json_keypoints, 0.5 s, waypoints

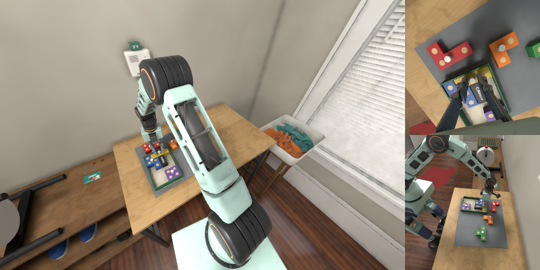R 553 153 66, 0 1 -100, -2 -100 -1, 26. Base. Camera -5 104 703, 65 -27 -71, -39 -92 0
{"arm": {"points": [552.2, 151.2, 185.5, 553.1, 175.9, 65.8, 552.1, 129.6, 65.2]}, "base": [0.0, 0.0, 0.000]}

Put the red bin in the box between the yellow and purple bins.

{"arm": {"points": [565.4, 159.4, 223.3, 567.1, 191.6, 103.7, 564.8, 130.4, 102.9]}, "base": [-0.2, 0.1, 0.000]}
